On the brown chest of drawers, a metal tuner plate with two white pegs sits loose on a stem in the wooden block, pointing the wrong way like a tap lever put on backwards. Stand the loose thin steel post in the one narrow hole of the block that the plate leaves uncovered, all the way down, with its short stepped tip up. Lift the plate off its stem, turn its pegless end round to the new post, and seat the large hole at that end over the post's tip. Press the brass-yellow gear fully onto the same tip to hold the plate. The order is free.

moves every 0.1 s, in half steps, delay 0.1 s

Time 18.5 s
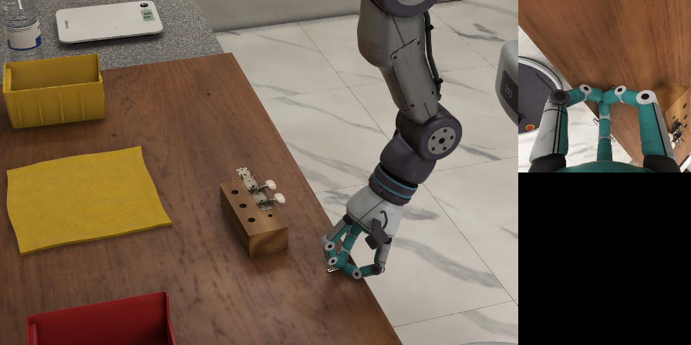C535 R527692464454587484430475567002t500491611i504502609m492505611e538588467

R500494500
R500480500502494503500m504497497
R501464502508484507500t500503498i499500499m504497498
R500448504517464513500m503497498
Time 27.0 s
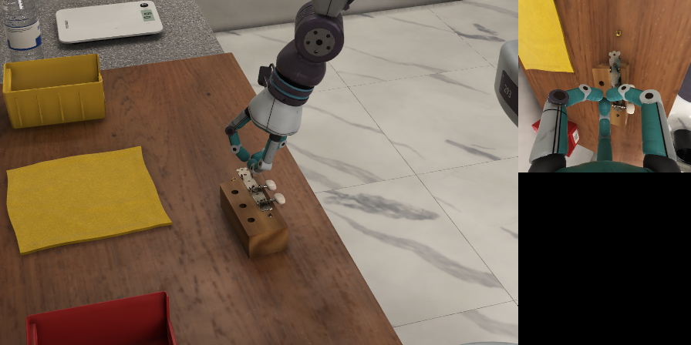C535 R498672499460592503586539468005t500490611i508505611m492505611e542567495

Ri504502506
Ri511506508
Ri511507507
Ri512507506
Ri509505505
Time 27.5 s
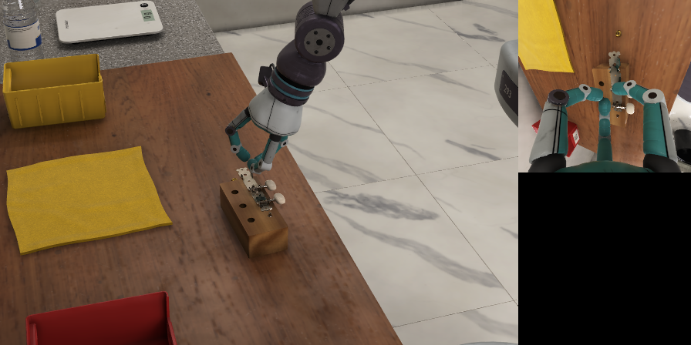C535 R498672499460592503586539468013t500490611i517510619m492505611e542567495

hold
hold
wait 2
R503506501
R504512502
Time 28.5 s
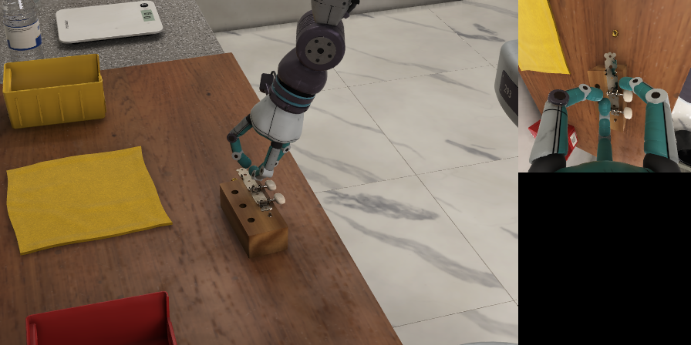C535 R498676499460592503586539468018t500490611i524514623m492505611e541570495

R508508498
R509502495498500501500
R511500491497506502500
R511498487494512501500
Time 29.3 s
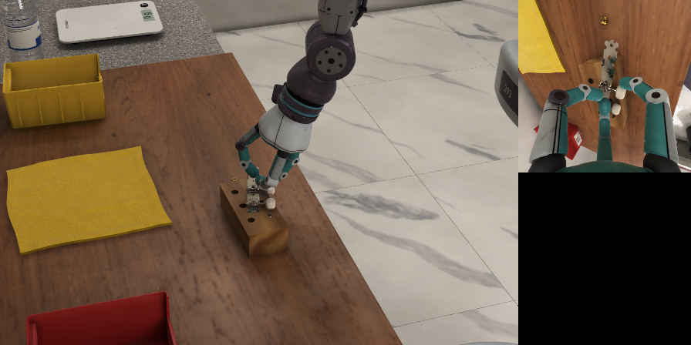C535 R501677495459591502582538457018t500490611i525514623m492505611e540571493

R493496488482536501500
R488498491475550501500
R485498495472560500500
R486498499472562500500
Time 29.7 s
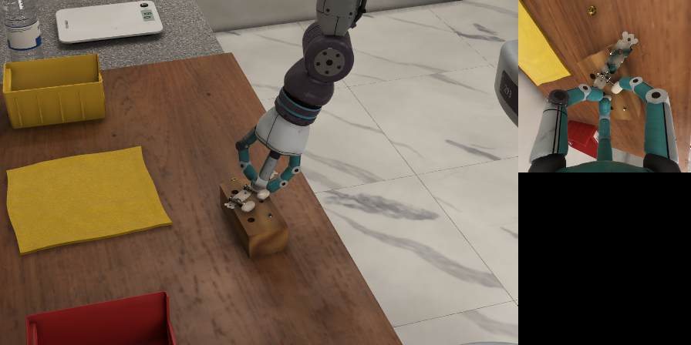C535 R499677492459591501564529429018t500490611i525514623m492505611e540571491

R483498503472562500500
R483500507472562500500
R484500509475560501500
R488500511475556501500
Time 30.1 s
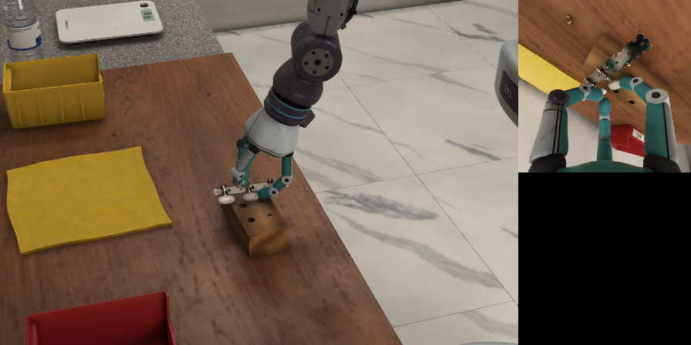C535 R496677493459591501530514406018t500490611i525514623m492505611e540572491

R489502513477556500500
R490502515477554500500
R491502517478554501500
R492502518478552501500
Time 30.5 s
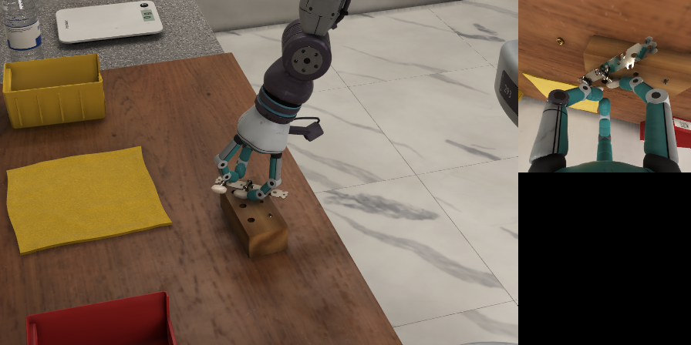C535 R493677496460592502485495401018t500490611i525514623m492505611e539573493

R494502517478552501500
R498504517480548502500
R500502516482540501500
R501502513487530501500
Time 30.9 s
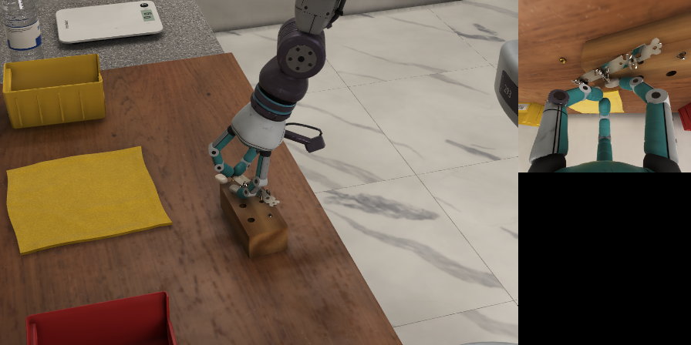C535 R492678499459591503451481415018t500490611i525514623m492505611e539574495

R501498509494516501500
R502496503498502501500
R501492497504490500500
R500488493507480500500
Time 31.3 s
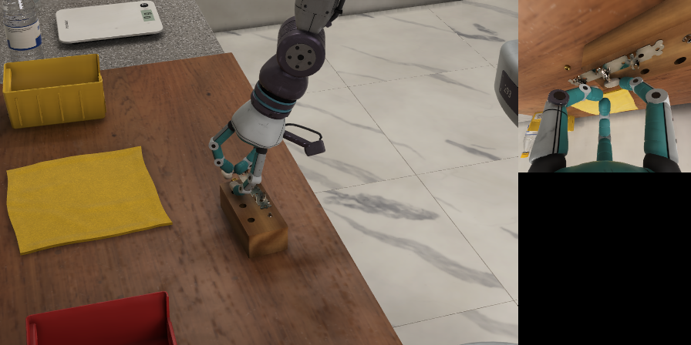C535 R492678500459591503443477421018t500490611i525514623m492505611e539574496

R501478495509480499500
R502472496504488500500
R509476495497506502500
R513486495487526505500
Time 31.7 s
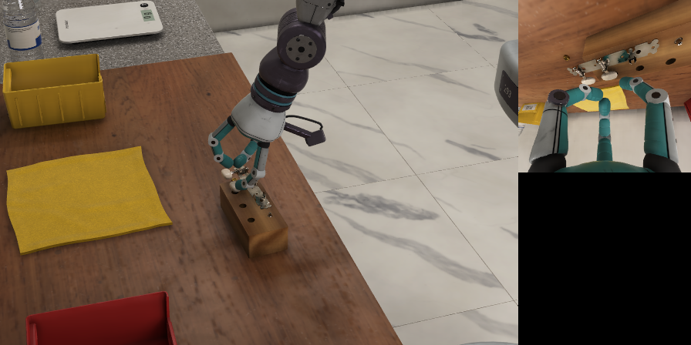C535 R492674499459591503452481414018t500490611i525514623m492505611e540571495

R519494493476546507500
R523502491470558508500
R523504491467562510500
R525504490466562508500
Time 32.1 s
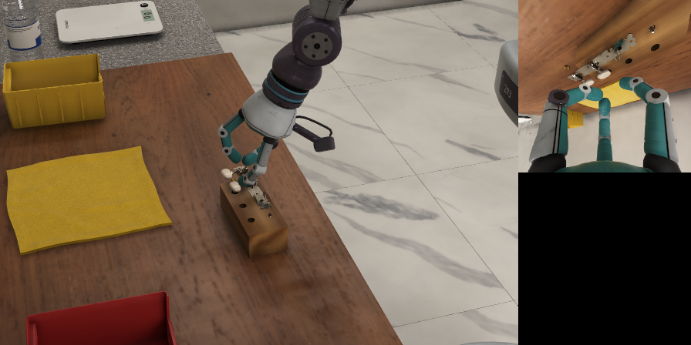C535 R496673497455589503427465441018t500490611i525514623m492505611e542568494

R525504490464562509500
R525506490464562509500
R523506491463560508500
R521508492466556508500
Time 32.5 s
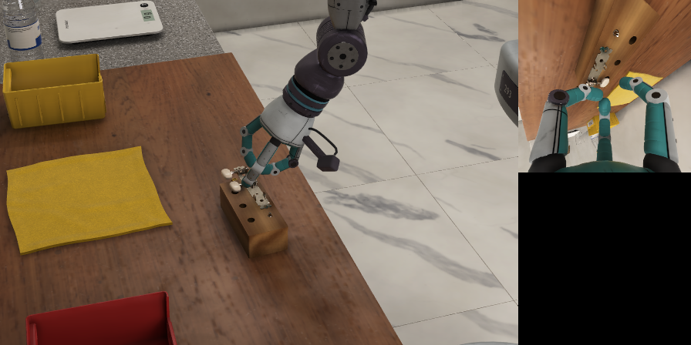C535 R500674495449586502414450489018t500490611i525514623m492505611e541569493

R515510494476538507500
R510514497488518503500
R504510500496506500500
R501504502498502501500
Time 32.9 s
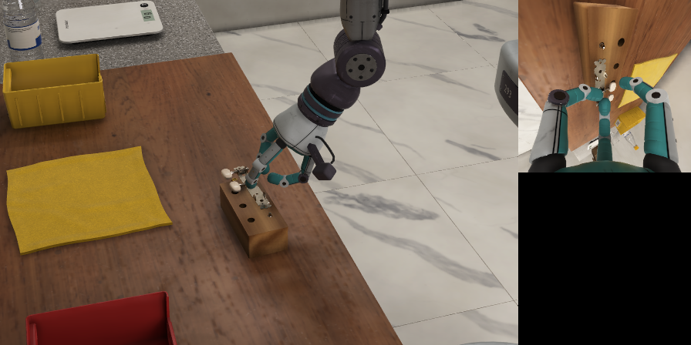C535 R503676494446584502417447517018t500490611i525514623m492505611e540571492

hold
hold
hold
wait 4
R500504500499502498500
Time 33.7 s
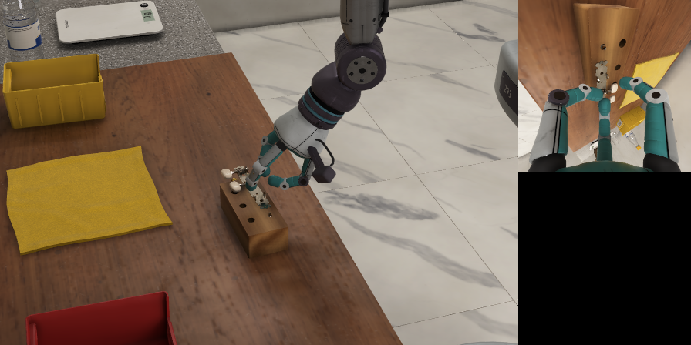C535 R503676494446584502417447518018t500490611i525514623m492505611e540572492

R500510500496504498500
R500516500496506498500
R500516500496504498500
R500514500
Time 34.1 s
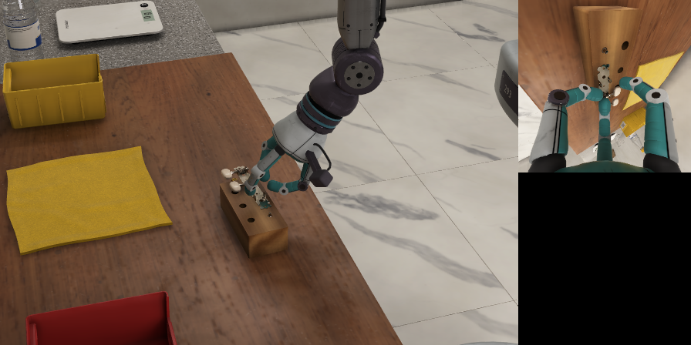C535 R503679494448585501417449522018t500490611i525514623m492505611e539574492

R500512500
R500510500
R498506501
R498502501498502501500
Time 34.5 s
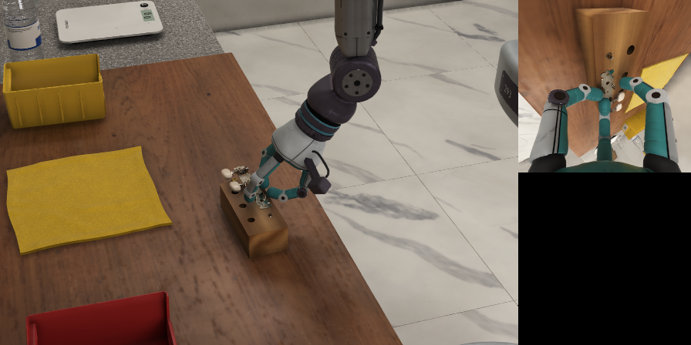C535 R502681493448585501417449522018t500490611i525514623m492505611e538576492

R498500501
hold
R500498500
hold
hold
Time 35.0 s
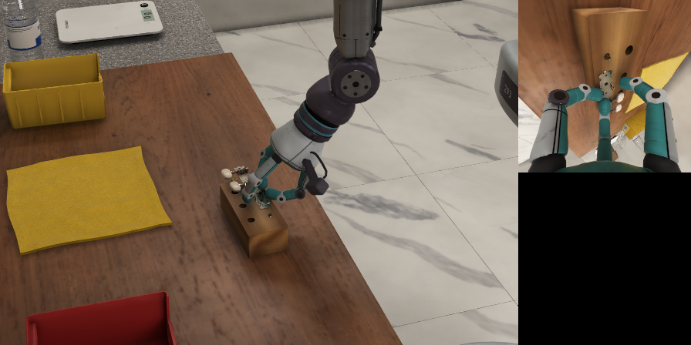C535 R502681493448585501417449523018t500490611i525514623m492505611e538576492

Ri493496500
Ri490494501
Ri489493500
Ri488493498
Ri486492496
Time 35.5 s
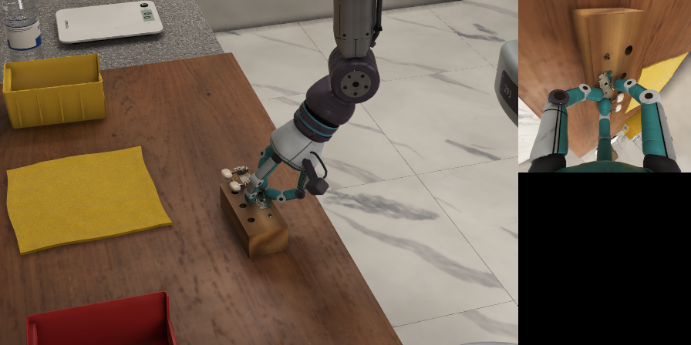C535 R502681493447585501417449523013t500490611i517510624m492505611e538576492

Ri486492495
Rt500501499
Rt500502499i488493495
Ri489493495
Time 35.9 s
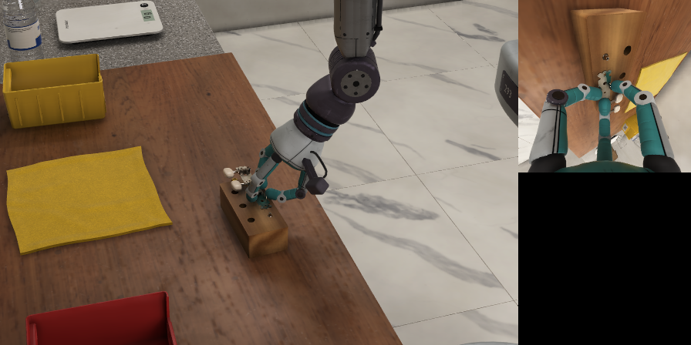C535 R502681493447585501417448523011t500489612i514508625m492505611e538576492

hold
hold
R502500503i490493495
R501496502i490493495
R501490502i490493496
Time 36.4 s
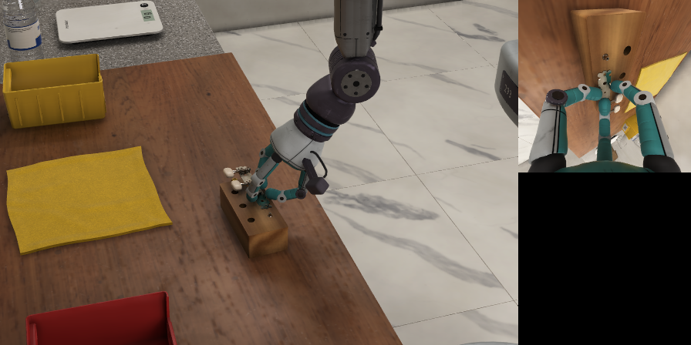C535 R502681493447585501417448523011t500489612i514508625m492505611e538576492

R501486502i491493496
R500486500t500503498i491493496
R501488497498500501500
R505490493
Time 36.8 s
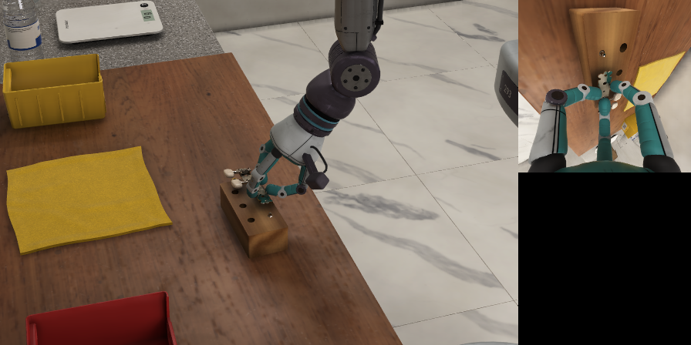C535 R502679493448585501417449523011t500489612i514508625m492505611e539574492

R507496489498502501500
R506498487496502500500
R507500484
R505500485497500499500
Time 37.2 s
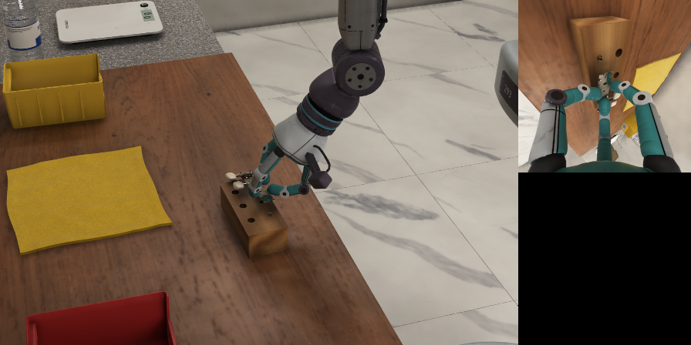C535 R503678491447585500418449525011t500489612i514508625m492505611e539573490

R506500487497500499500
R505500488
R506500490498500501500
R506500490498500501500
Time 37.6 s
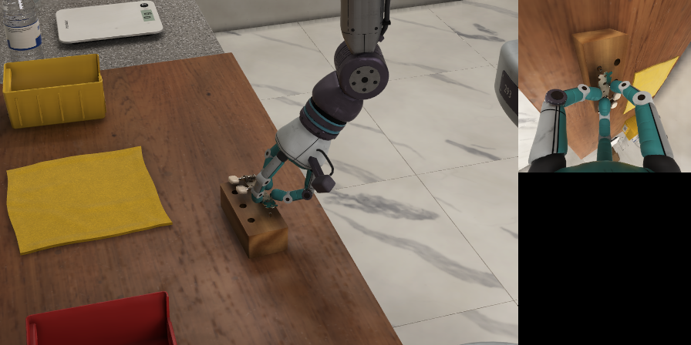C535 R504678488447585498418449525011t500489612i514508625m492505611e540572488

R506500490497500499500
R504500491
R502502492498500501500
R502504496498500501500
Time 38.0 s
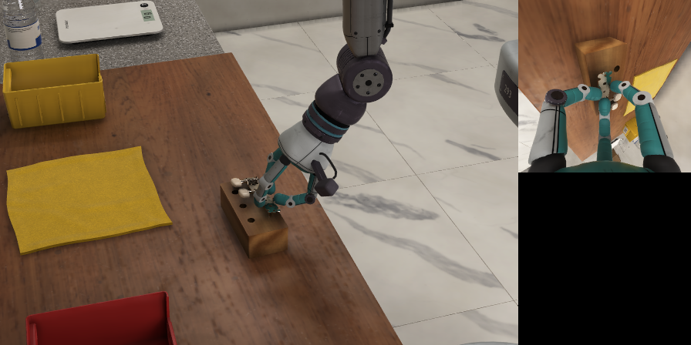C535 R504678485447585497418450526011t500489612i514508625m492505611e539573486

R502504499
hold
hold
hold
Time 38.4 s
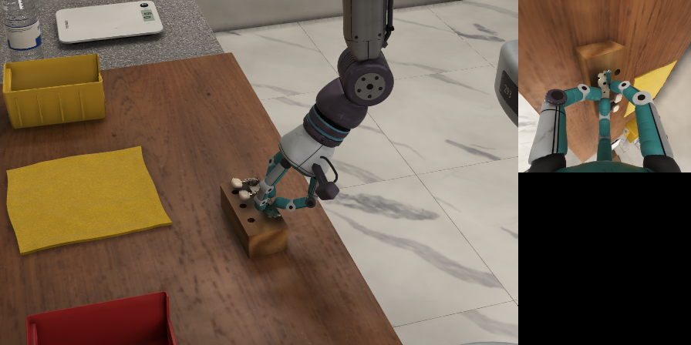C535 R505679485447585497418450526011t500489612i514508625m492505611e539573486

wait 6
R501500502
R501502502
hold
R501502502
R501504502
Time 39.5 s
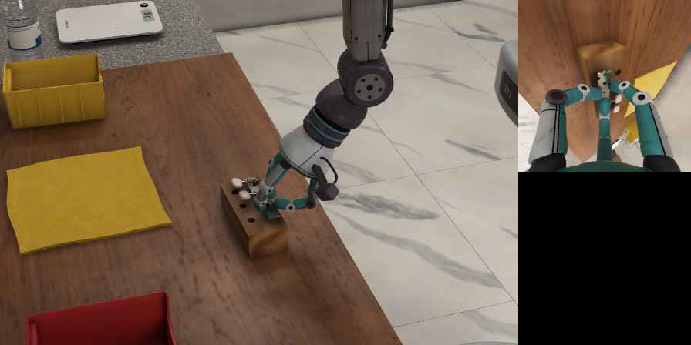C535 R504679485447585497418450526011t500489612i514508625m492505611e539574486

hold
R501502502
hold
hold
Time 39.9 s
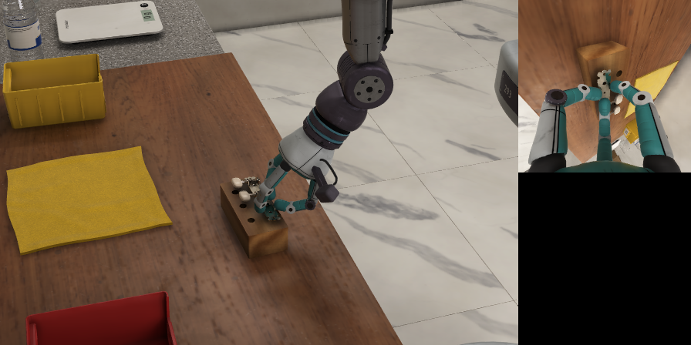C535 R504680485447585497418450526011t500489612i514508625m492505611e539575486

hold
R501500502500498500500
R499500503503496501500
hold
R501502502
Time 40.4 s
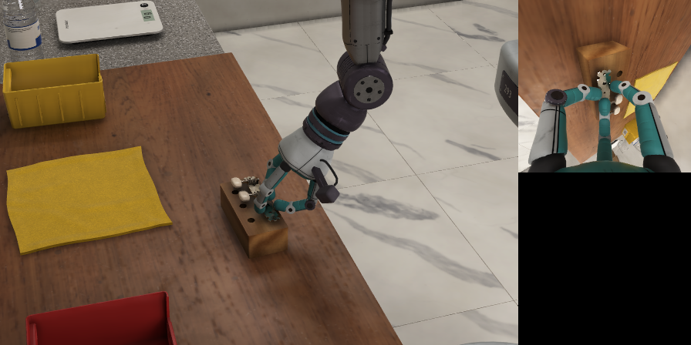C535 R504680485447585497417449524011t500489612i514508625m492505611e539575486

hold
R501502502
R501504502
hold
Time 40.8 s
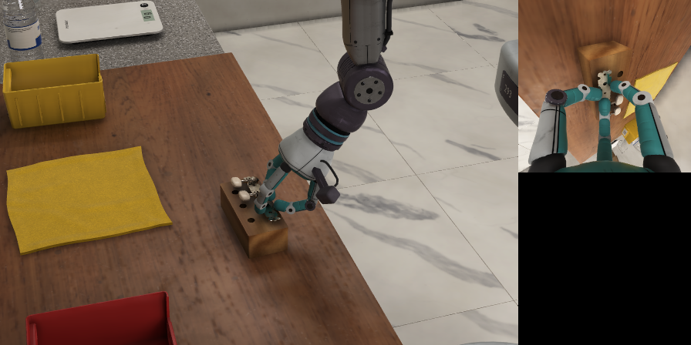C535 R504680485447585497417449524010t500489611i514508625m492505611e538575486

hold
hold
hold
R500502500
R500502500499502498500
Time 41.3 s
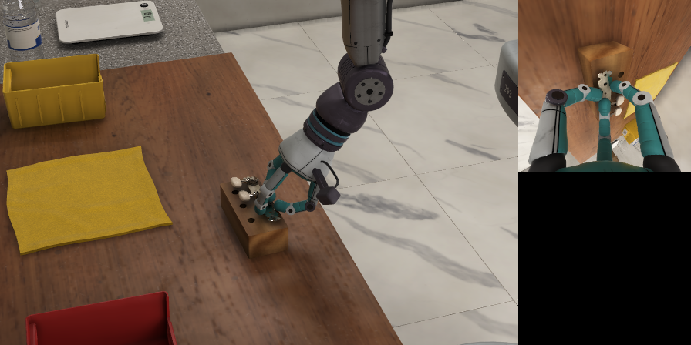C535 R505681485447585497417449524010t500490611i514508625m492505611e538575486

hold
hold
hold
R500502500
hold
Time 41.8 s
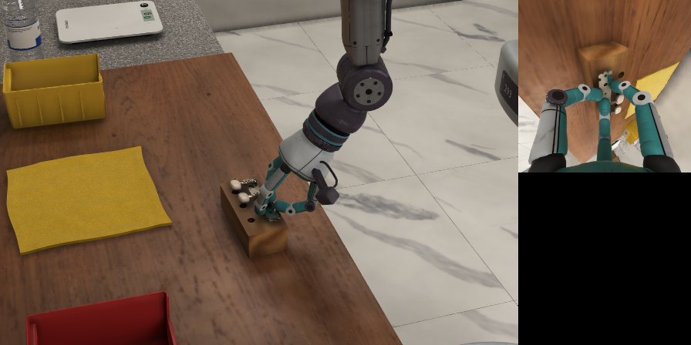C535 R505681485447585497417450525010t500490610i514508625m492505611e538575486

hold
R500502500500500500500
R500500500
hold
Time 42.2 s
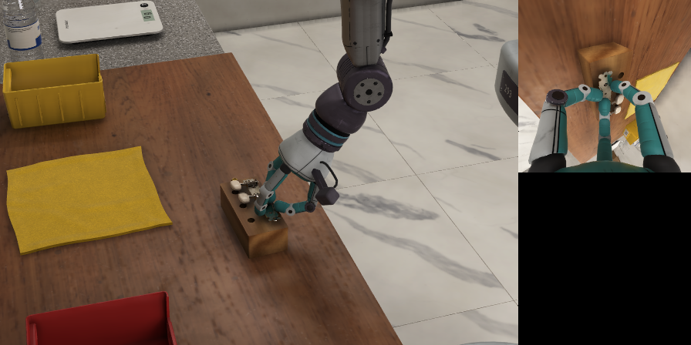C535 R505681484447585497417450526010t500490610i514508625m492505611e538575486

hold
R499500503
R499500503498502501500
hold
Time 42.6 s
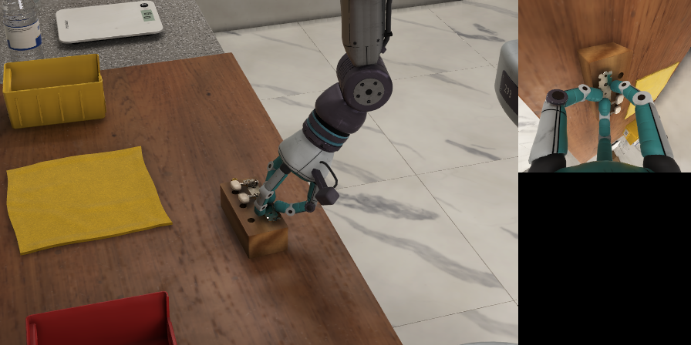C535 R504681485447585497417450526010t500490611i514508625m492505611e538575486

hold
R500502500
hold
hold
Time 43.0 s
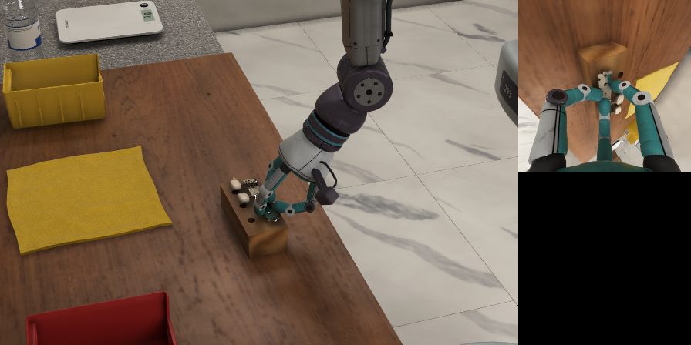C535 R504681484447585497418450527010t500490610i514508625m492505611e538575486

hold
hold
hold
R498500501
R498500501500502500500
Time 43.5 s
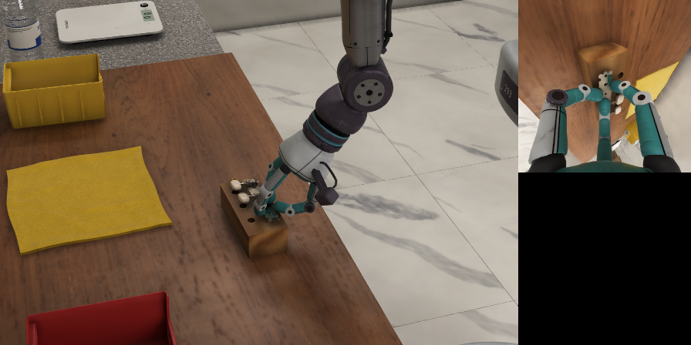C535 R504681484447585497418450527010t500490610i514508625m492505611e538576486

hold
R501500502500500500500
R501502502
R501502502500498500500
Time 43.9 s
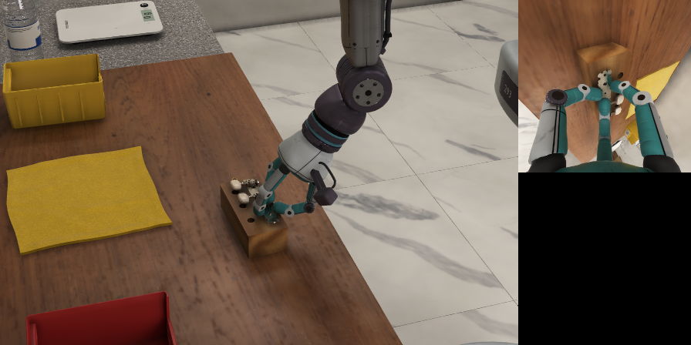C535 R504681484447585497418450527010t500489611i514508625m492505611e538576486

hold
hold
hold
Rt500500499i512507500
Rt500500499i510506499
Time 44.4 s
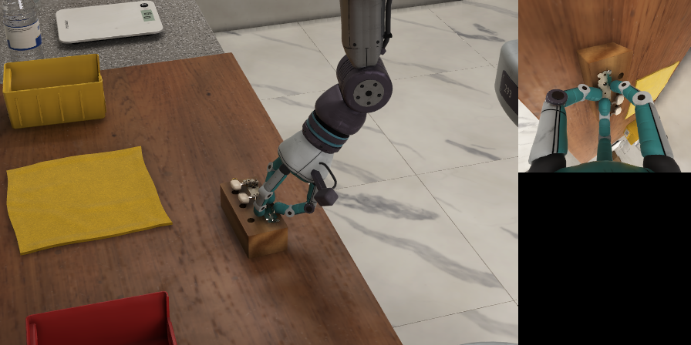C535 R504681484447585497418450527010t500489611i514508625m492505611e538576486

Rt500500501i509505498
Rt500500501i509505499
Ri503502501
Ri501501501
